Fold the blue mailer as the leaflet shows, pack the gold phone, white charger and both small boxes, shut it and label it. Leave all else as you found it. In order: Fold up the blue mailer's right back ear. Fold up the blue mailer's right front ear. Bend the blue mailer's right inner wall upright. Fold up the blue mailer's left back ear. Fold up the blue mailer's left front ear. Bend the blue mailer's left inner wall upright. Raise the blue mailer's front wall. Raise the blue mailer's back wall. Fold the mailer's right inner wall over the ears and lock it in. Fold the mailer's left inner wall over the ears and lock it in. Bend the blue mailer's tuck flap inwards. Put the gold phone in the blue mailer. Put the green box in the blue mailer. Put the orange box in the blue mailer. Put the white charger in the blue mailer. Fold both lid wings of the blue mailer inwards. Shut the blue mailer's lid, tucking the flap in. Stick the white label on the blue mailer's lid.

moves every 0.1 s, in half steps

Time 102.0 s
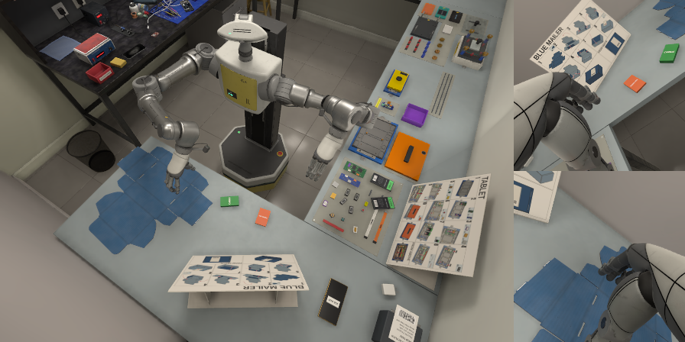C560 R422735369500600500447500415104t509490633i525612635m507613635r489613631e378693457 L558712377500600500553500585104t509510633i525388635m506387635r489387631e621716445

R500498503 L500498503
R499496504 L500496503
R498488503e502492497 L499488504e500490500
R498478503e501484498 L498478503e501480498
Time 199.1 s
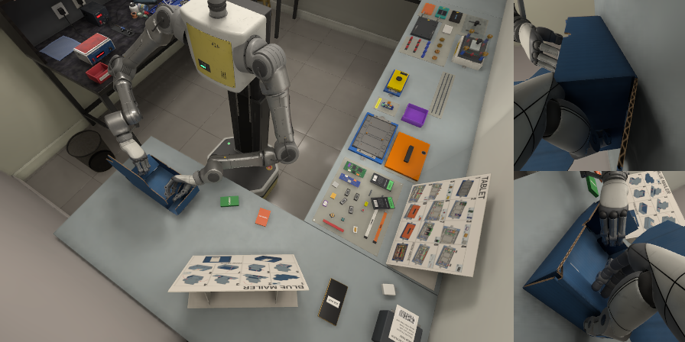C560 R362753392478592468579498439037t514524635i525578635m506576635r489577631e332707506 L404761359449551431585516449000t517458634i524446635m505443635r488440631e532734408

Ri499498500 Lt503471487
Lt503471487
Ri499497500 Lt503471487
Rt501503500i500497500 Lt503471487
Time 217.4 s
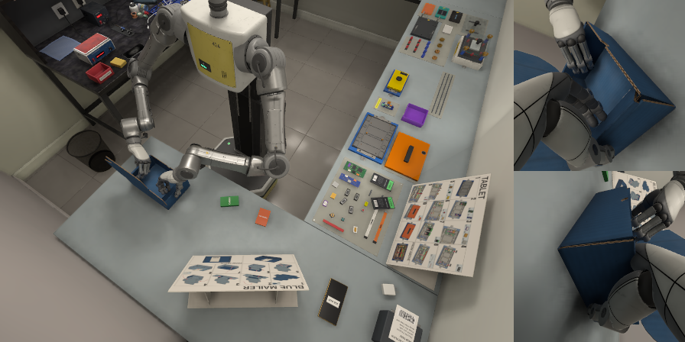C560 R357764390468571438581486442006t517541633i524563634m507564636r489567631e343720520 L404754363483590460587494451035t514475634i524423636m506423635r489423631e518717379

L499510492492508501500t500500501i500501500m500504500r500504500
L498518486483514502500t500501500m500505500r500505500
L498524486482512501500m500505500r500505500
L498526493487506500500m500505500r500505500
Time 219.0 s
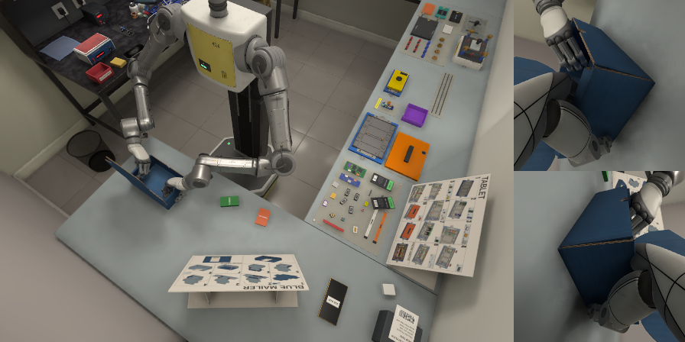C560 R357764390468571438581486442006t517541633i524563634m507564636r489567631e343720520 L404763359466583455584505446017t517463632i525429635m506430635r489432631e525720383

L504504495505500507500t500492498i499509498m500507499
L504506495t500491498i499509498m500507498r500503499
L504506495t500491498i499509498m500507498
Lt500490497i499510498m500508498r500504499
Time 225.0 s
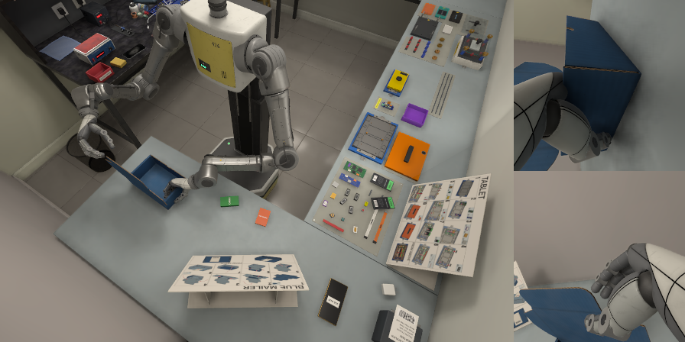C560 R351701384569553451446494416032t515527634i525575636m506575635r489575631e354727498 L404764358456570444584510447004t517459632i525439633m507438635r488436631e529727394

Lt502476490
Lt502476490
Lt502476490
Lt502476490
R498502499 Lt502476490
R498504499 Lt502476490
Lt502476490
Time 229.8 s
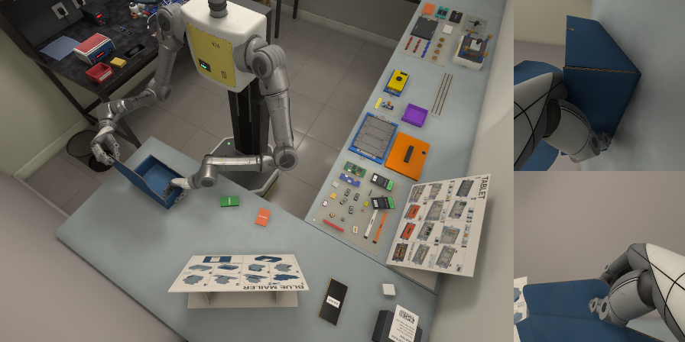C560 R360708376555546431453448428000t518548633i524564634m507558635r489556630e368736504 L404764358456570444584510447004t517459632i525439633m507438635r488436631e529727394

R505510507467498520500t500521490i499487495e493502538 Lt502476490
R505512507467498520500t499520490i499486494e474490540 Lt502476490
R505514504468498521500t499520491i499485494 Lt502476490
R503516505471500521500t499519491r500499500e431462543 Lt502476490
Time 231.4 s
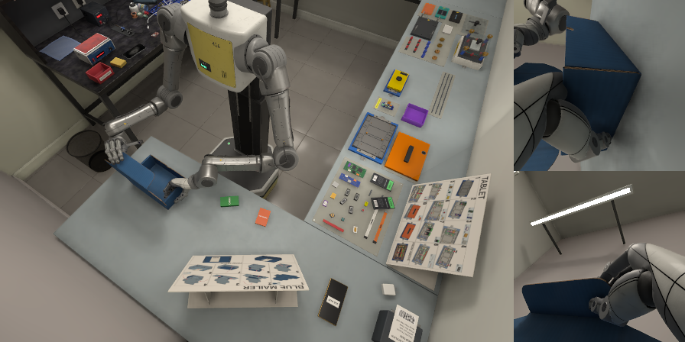C560 R361714379541496409504400506000t518549632i524565634m506559636r489556630e382740493 L404764358456570444584510447004t517459633i525439634m507438635r488436631e529727394

R498518496476498517500t496516493 Lt502477490
R497514498484498510500t496517493i497485494 Lt502476490
Rt495517492 Lt502476490
Rt495517492 Lt502476490
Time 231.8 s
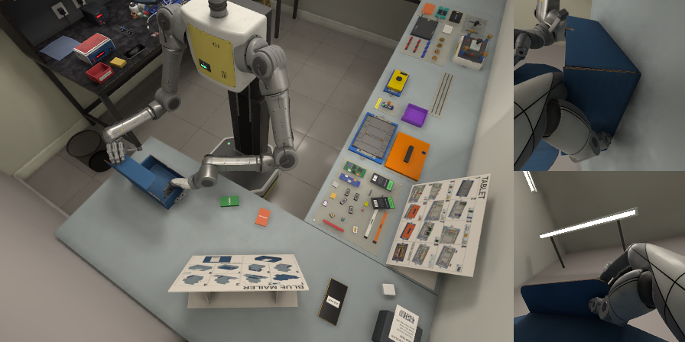C560 R361716378542488410512402518000t518549633i524564633m506559636r489556630e381738488 L404764358456570444584510447004t517459633i525439634m507438635r488436631e529727394

Rt495517492 Lt502477490
R498506499503498500500t496513494i499488495m499489494 Lt502481492i498509497m499507497r500503499
R498502499513498493500t498505498i500495498m500496498r500499500 Lt501493498i499503499m500503499r500501500
R500498500525498484500t500499500i500501500m501500500r500501500 Lt500501500i500499500m500499500r500499500
R500494500530498481500m501500500
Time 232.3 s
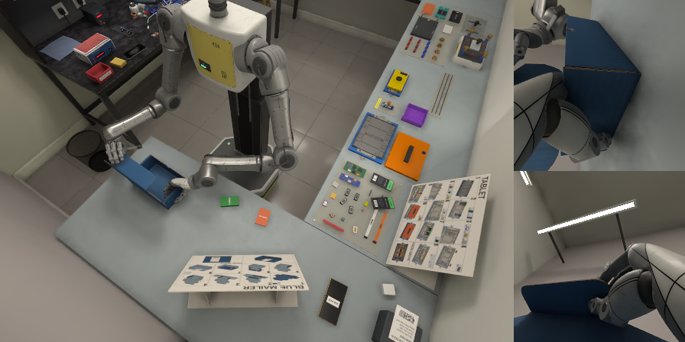C560 R361715378542494409507401510000t518548632i524566634m506561636r489557631e381739491 L404764358457571444584510447006t517460633i524439634m507437636r488435632e529727394

R501492498532498479500t500499500m500500499r500501499e492508549 Li501499500m500499500r500499500
R501492496533500480500t500499500i500499500e474502556 Lt500500499i500499500m500499500r500499500
R501492498534500479500t500497500i500501499m500501499r500502500e466498557 Lt500502500i500497500m500497500r500497500
R501490498533498477500t498491501i500506500m500506499r500508500e459494552 L502528494t499507501i500491501m500493500r500494500
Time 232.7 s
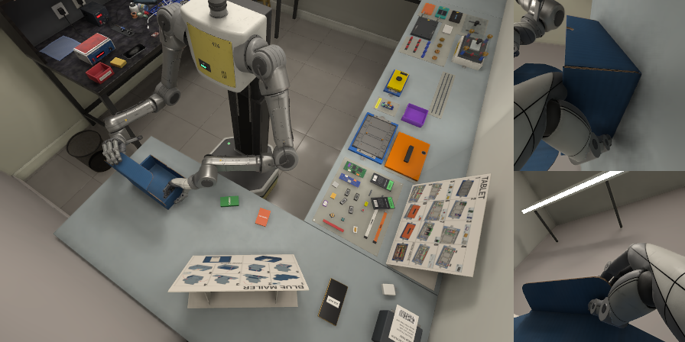C560 R361714378542509410493401487003t518546632i524568634m506563636r489559630e377739501 L404764358456570444584510447009t517462632i525437633m507435636r488433632e529727394

R501490498532498479500t497485501i500513500m500513499r500510500e451486550 Lt498513501i501485501m500489499r500491500
R485488506530500481500t497483501i500518501m500514499r500510500 Lt498514501i500485502m499488500r500490500
R470484519530500481500t497484501i501517501m500512500r500511501 L502526494t498513501i500487501m499489500r500489500
R450480532537500476500t498486501i501512501m500509501r500512501 L502506497t498510500i500490500m499490500r500490500
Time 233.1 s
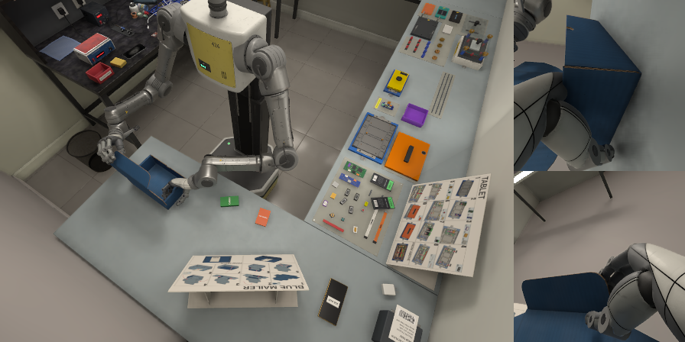C560 R358712379545522413479408466038t515528634i524587635m507578635r489572631e364735512 L404764358456570444584510447040t514477634i525420635m507421635r488421632e529727395

R434476539542500472500t498489500m500507500r500512501e335380587 L504480498i500495500m500494500
R425492548536502477500i500501500m500504500r500509500e374392577 L503442502i500499500
R424514558521502486500i500499500e453448557 L508404509
R431534565509500495500i500498500e516506541 L533404510496496502500
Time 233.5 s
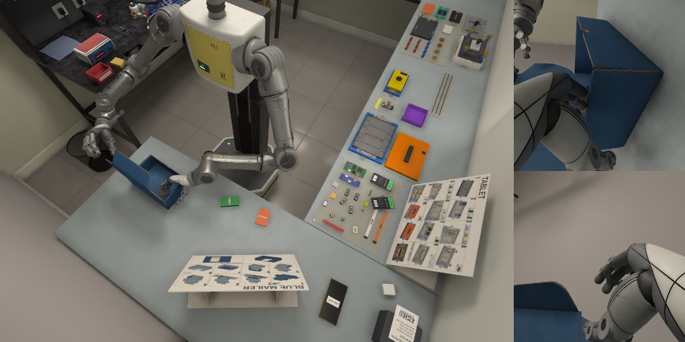C560 R343712388549534420465423446054t513518634i525592635m507584635r489585631e341717528 L405754358456567441584508447051t513483634i525415635m507416635r488415632e531727395

R430542567i500498500e539530528 L559430503504490498500
R428550563i500497500e542532515 L585458495509484495500
R428550560i500497500e534526509 L599474491513480493500
R433548557i500497500e523518503 L607480490516480492500
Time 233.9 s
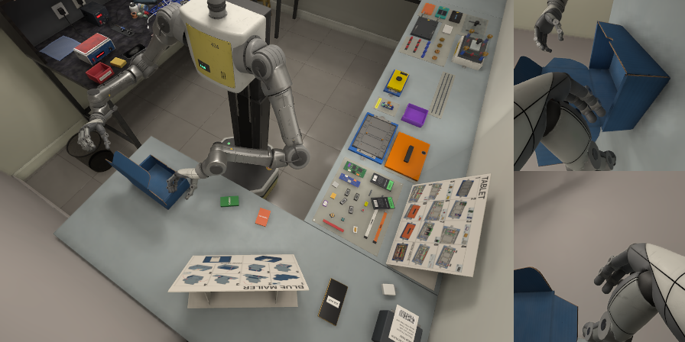C560 R328721402549535420465424445053t513517634i525589635m507584635r489585631e348722533 L420743357464572440589508456051t513483634i525416635m507416635r488415632e543723395

R441542553i500497500e513510503 L609484491517478491500
R462528536i500497500 L611484491516478492500
R485512516 L611486491518478494500
L613486489518480494500
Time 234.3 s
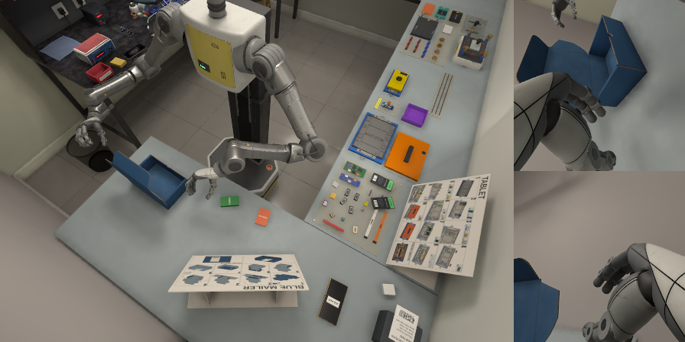C560 R320727409549535420465424445051t513517634i525585635m507584635r489585631e350723534 L443740356476580445595508470051t513483634i525416635m507416635r488415632e560715399

L611488488518480494500e578446523
L611488488518478494500
L610488489519478495500
L610488489518478496500
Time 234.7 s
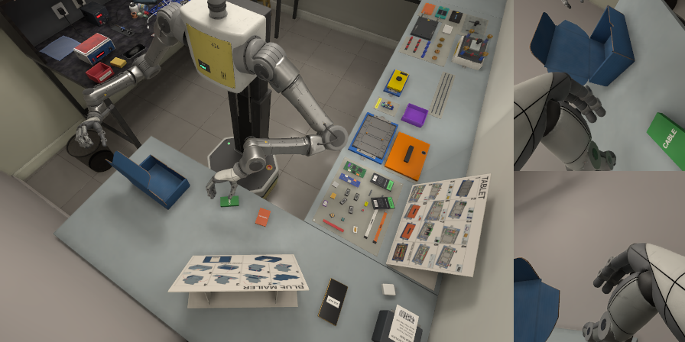C560 R320727409549535420465424445051t513517634i525585635m507584635r489585631e350723534 L465738354486587453599508485051t513483634i525416635m507416635r488415632e577702405

L610488489518480496500
L611488491518480496500e567414535
L611488488518478496500e560412537
L611490488520478498500e553412539
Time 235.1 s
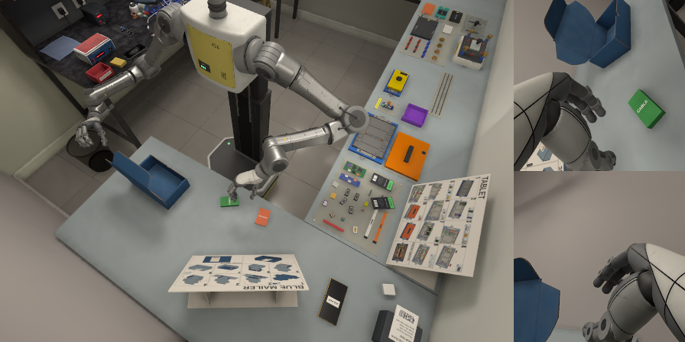C560 R320727409549535420465424445051t513517634i525585635m507584635r489585631e350723534 L488735352493593464600507501051t513483634i525416635m507416635r488415632e591684413

L611490488518480499500
L610490489518480499500
L613488489518480499500
L613488489518480499500e526426538
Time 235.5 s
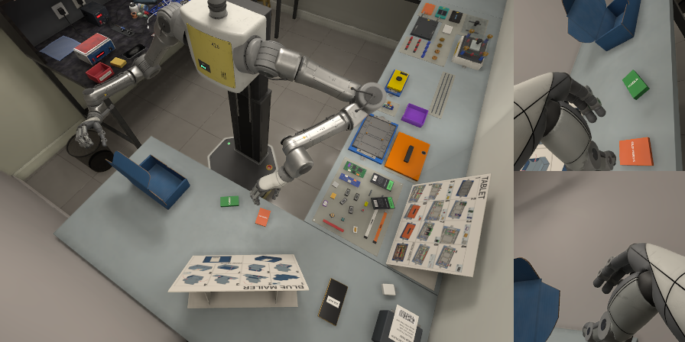C560 R320727409549535420465424445051t513517634i525585635m507584635r489585631e350723533 L511733350497597476599506515051t513483634i525416635m507416635r488415632e600664420

L613490489519478502500e518452539
L613490489519478502500e515474542
L611488488519480502500e513500545
L593490492516484502500e506530541
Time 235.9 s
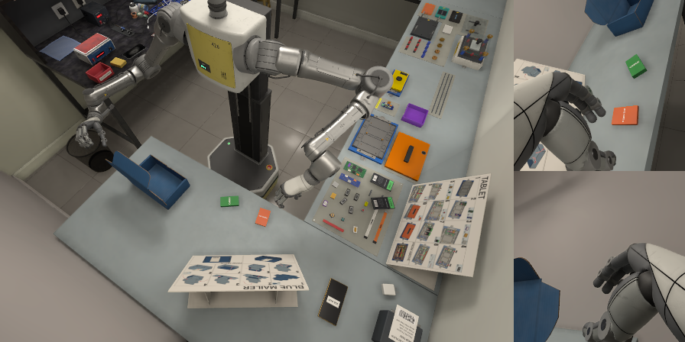C560 R320727409549535420465424445051t513517634i525585635m507584635r489585631e350723533 L533731347498599488595506530051t513483634i525416635m507416635r488415632e604658430

L572492495512488501500e502528527
L542496498507492501500e500516513
Le500500500
hold
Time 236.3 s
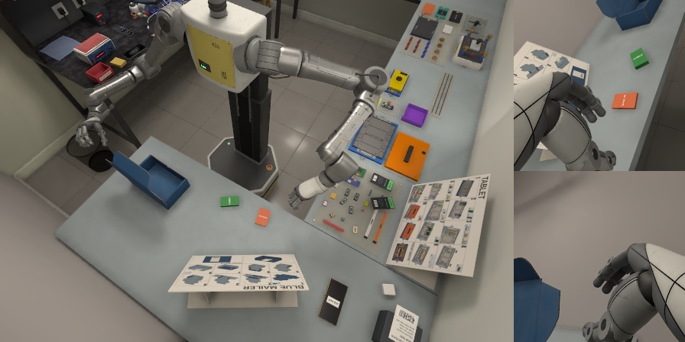C560 R320727409549535420465424445051t513517634i525585635m507584635r489585631e350723533 L544730347497600494593505536051t513483634i525416635m507416635r488415632e604662434

hold
hold
hold
L502500504
R501498506 L505498504
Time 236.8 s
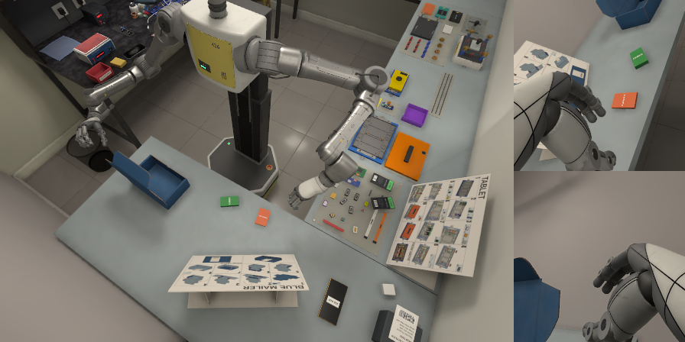C560 R320727409549535420465424445051t513517634i525585635m507584635r489585631e350723533 L543730347497600494593505536051t513483634i525416635m507416635r488415632e604662434

hold
hold
hold
Li500499500
Lt499504501i500495501m500498500r500502499
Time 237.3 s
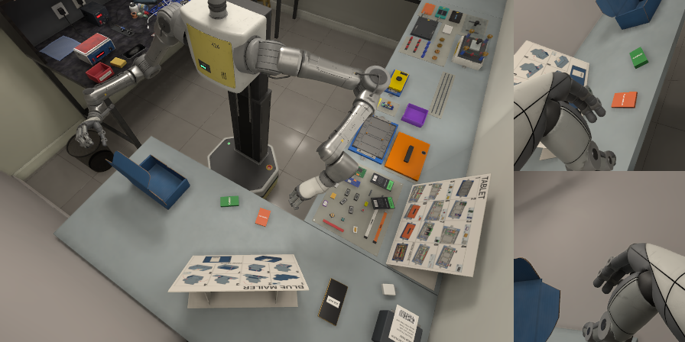C560 R320727409549535420465424445051t513517634i525585635m507584635r489585631e350723534 L544730347497600494593505536051t513483634i525415635m507415635r488415632e604662434

Lt498512502i500486502m500490501r500518492
Lt497518501i500482501m500481501r500534475
Lt497521499i500483500m500477500r500537451
Lt498516498i501486498m500482499r499522453
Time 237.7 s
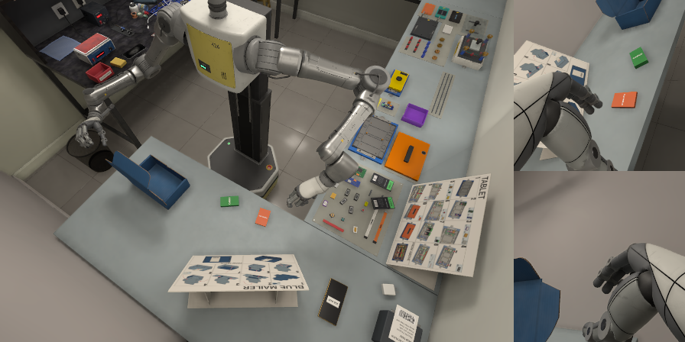C560 R320727409549535420465424445051t513517634i525585635m507584635r489585631e350723534 L544730347497600494593505536095t510505634i525394636m507393636r487456592e604662434

Lr501505472
Li500496499r502501491
Lr501500495
R504492498503498502500
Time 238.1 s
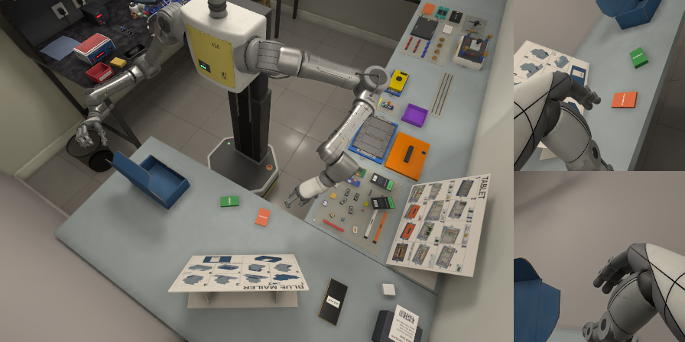C560 R320727409549535420465424445051t513517634i525585635m507584635r489585631e350723534 L544730347497600494593505536104t509510633i525388635m507387635r489457573e604662434

R520472480515494510500
R538448458530488521500
R556430442542484530500e363340500
R561424438547482534500e354300475
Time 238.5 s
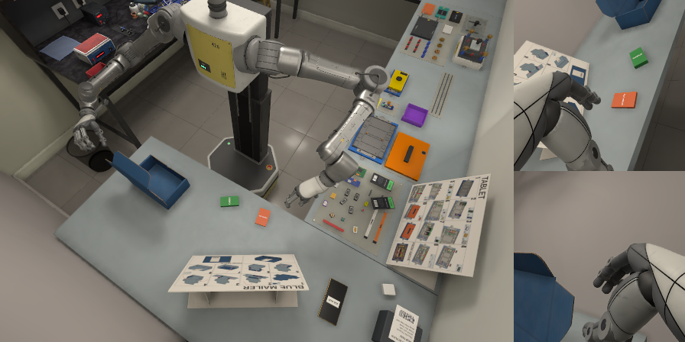C560 R329718400549559436482435426051t513517634i525585635m507584635r489585631e334706535 L544730347497600494593505536104t509510633i525388635m507387635r489457571e604662434

R551434451538486530500e390322459
R540448462529490525500e430364453
R536454467523490523500e454396449
R537450466524488524500
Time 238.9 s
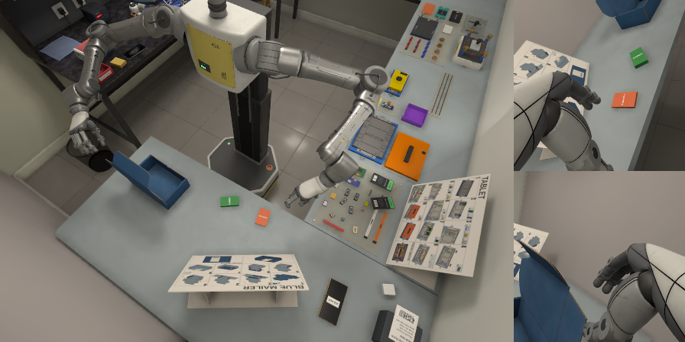C560 R337708392541579454499450413051t513517634i525585635m507584635r489585631e317676526 L544730347497600494593505536104t509510633i525388635m507387635r489457571e604662434

R551440451532486530500
R562428437539484541500
R571420429543482546500
R570422430540482546500 L502500501
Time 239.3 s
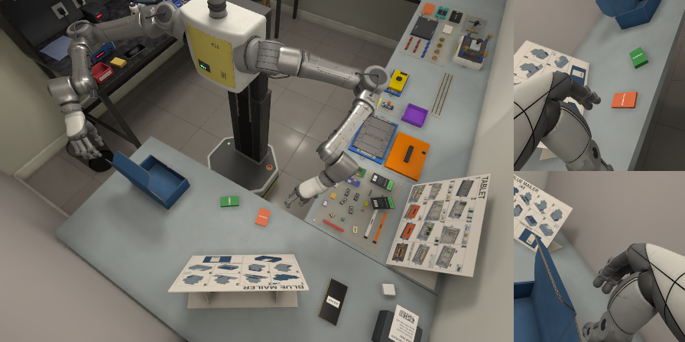C560 R348695380520596483520479404051t513517634i525585635m507584635r489585631e313663503 L544730347497600494593505536104t509510633i525388635m507387635r489457571e604662434

R565428439535484543500
R551442454526486535500
R530466478514492521500
R508488496
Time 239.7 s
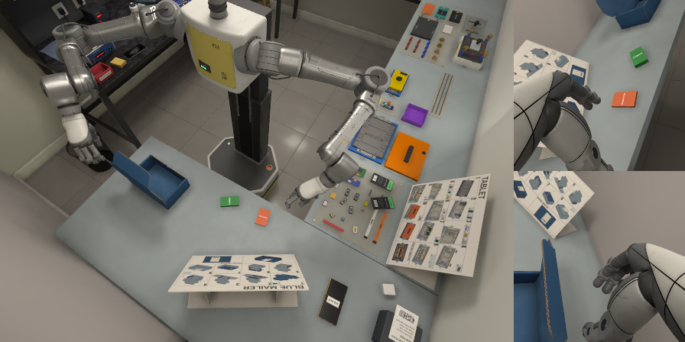C560 R357686372500600499530499405051t513517634i525585635m507584635r489585631e317650479 L544731346497600494593505536104t509510633i525388635m507387635r489457571e604662434

R498498506
R496498505500500500500
hold
R502500501
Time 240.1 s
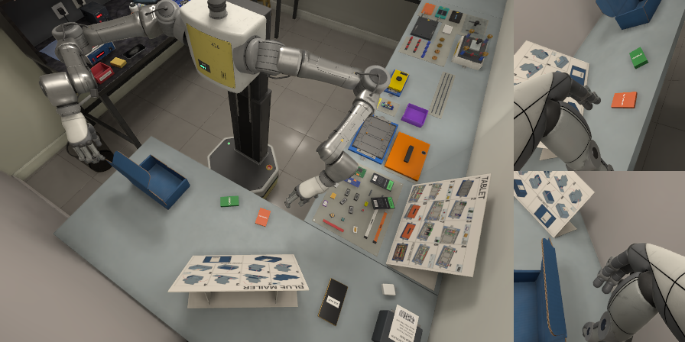C560 R356686373500600499530499405051t513517634i525585635m507584635r489585631e317650479 L544730347497600494593505536104t509510633i525388635m507387635r489457571e604662434

hold
hold
hold
R498498506
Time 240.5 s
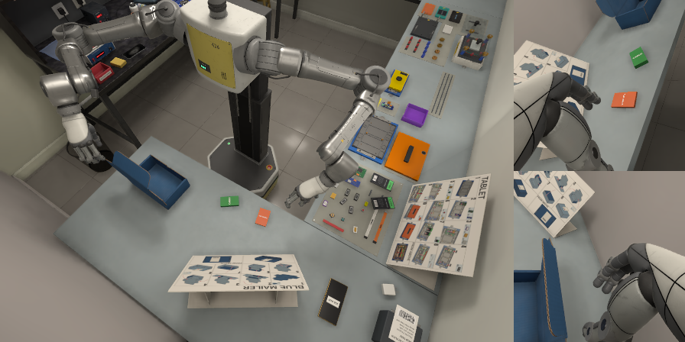C560 R356686373500600499530499405051t513517634i525585635m507584635r489585631e317650479 L544730347497600494593505536104t509510633i525388635m507387635r489457571e604662434

hold
hold
hold
B500503499
B500510496
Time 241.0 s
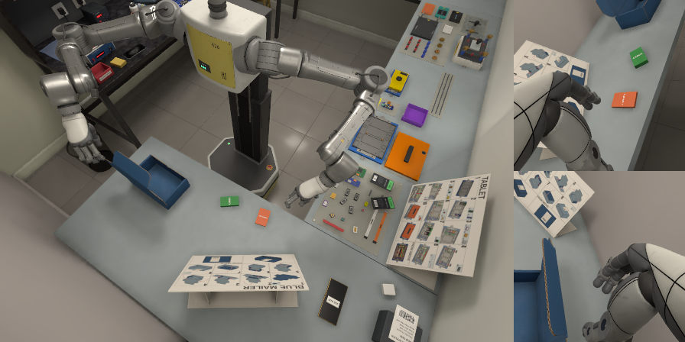C560 R356686373500600499530499405051t513517634i525585635m507584635r489585631e317650479 L544730346497600494593505536104t509510633i525388635m507387635r489457571e604662434

B500520492
B499531488
L507502498500500500500 B499541485
B499549481
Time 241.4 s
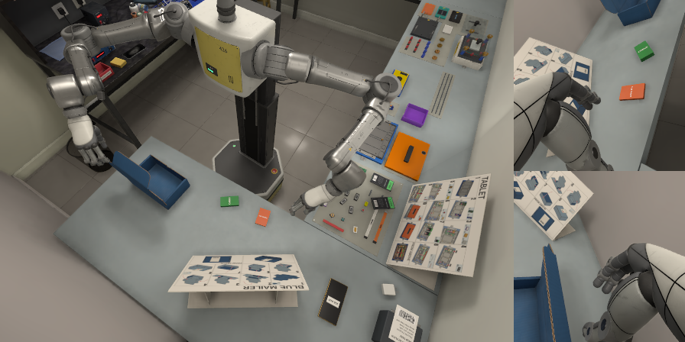C560 R361686371501600499527499404051t513517634i525585635m507584635r489585631e326650477 L548730339497600494594504533104t509510633i525388635m507387635r489457571e612662424

L506502499 B500555478
B500561476
R499500502 B500564475
B500566475
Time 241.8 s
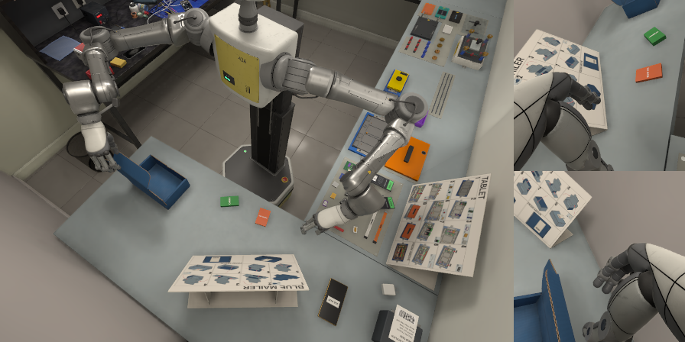C560 R375686363500600499520499402051t513517634i525585635m507584635r489585631e345650473 L560731317497600494596505526104t509510633i525388635m507387635r489457571e627662401

B500565475
B500565475
B500561476
B500555479
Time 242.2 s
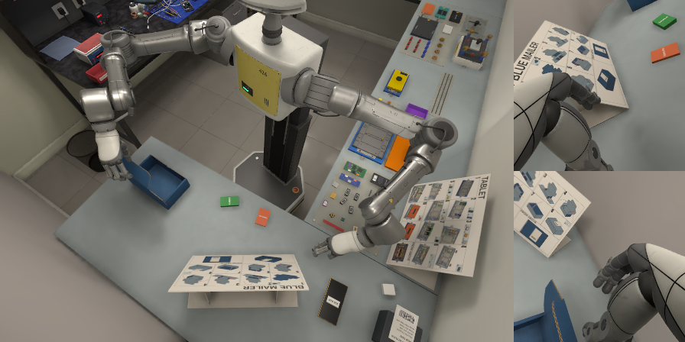C560 R388686355500600499513499401051t513517634i525585635m507584635r489585631e365650467 L569731296496600494598505520104t509510633i525388635m507387635r489457571e641662375

B499548482
B499540484
B500531488
B500521492
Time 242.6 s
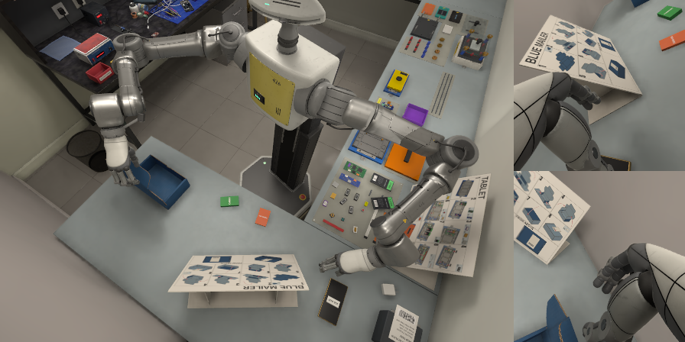C560 R395686350500600499509499400051t513517634i525585635m507584635r489585631e378650463 L573731284496600495599505516104t509510633i525388635m507387635r489457571e650661358

B500510496
hold
hold
hold
